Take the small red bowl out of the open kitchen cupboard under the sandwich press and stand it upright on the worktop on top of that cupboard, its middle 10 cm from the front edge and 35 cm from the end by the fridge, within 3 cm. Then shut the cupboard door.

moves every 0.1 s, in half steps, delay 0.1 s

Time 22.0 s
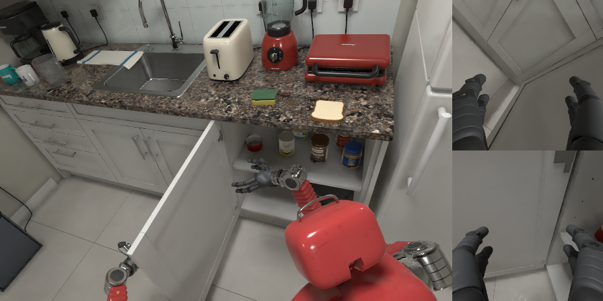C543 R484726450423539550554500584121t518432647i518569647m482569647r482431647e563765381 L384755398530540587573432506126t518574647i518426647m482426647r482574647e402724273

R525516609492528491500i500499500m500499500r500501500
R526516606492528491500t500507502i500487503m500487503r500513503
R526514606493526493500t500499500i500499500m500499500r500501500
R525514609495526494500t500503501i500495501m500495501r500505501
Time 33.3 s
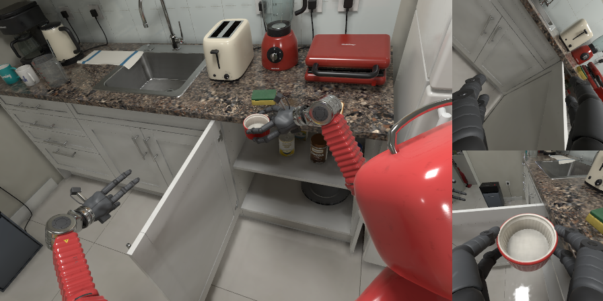C543 R503652436422547542547499588081t518451647i518548647m482546647r482454646e581680360 L384670398530540587573432506126t518574647i518426647m482426647r482574647e418646283

R501480499e502474493 L501480499e507476507
R500490497499500499500
hold
hold
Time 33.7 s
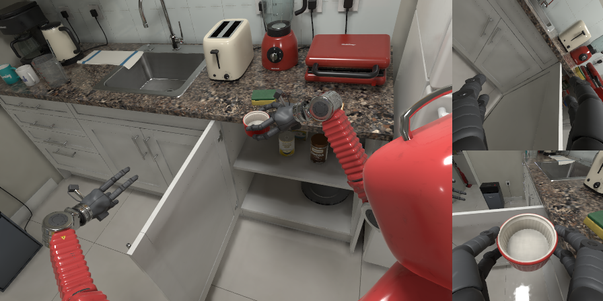C543 R503651436422547541547500588081t518451647i518548647m482546647r482454646e581677359 L384668398530540587573432506126t518574647i518426647m482426647r482574647e419643284

L499492499500500500500
hold
hold
R520488519501506501500 L501496499
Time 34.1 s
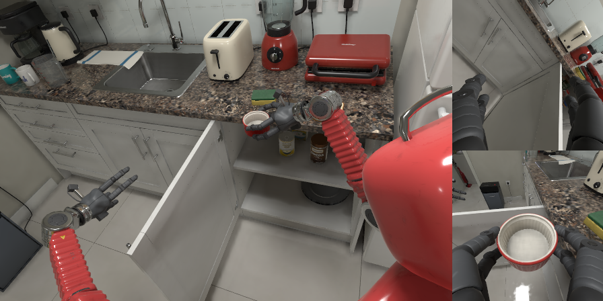C543 R503651436422547541547500588081t518451647i518548647m482546647r482454646e581677359 L384668398530540587573432506126t518574647i518426647m482426647r482574647e419643284

R542482540501510501500
R559476560500514500500
R565476566499514501500
R569474570501516501500
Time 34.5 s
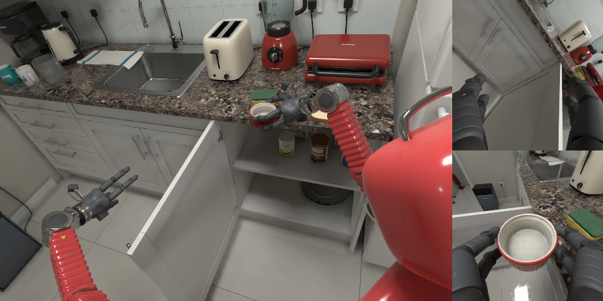C543 R513647447426547548554500584081t518451647i518548647m482546647r482454646e584674364 L384668398530540587573432506126t518574647i518426647m482426647r482574647e419643284

R574478570501516501500
R576478569500514500500
R579482569500514500500
R574496565500512500500
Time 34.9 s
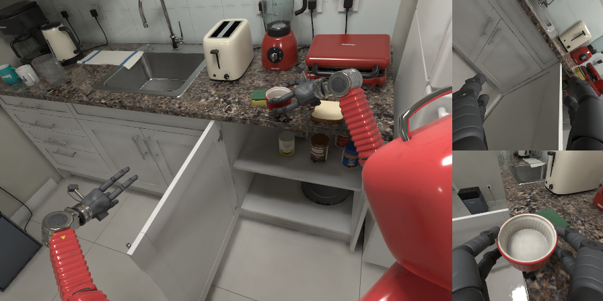C543 R529644463431547555563500578081t518451647i518548647m482546647r482454646e590669371 L384668398530540587573432506126t518574647i518426647m482426647r482574647e419643284

R569514562500510500500
R547534546500506500500
R524550530503504500500
R505552514
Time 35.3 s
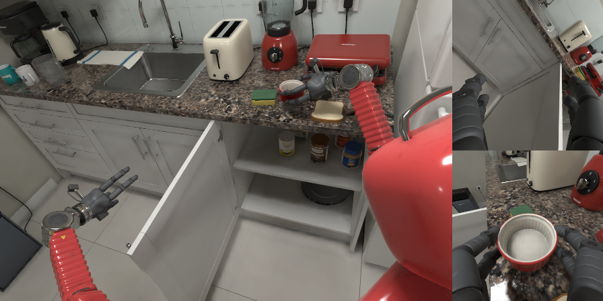C543 R539651473434547558566500575081t518451647i518548647m482546647r482454646e595668372 L384668398530540587573432506126t518574647i518426647m482426647r482574647e419643284

R500540506500502500500
R499520501
hold
hold
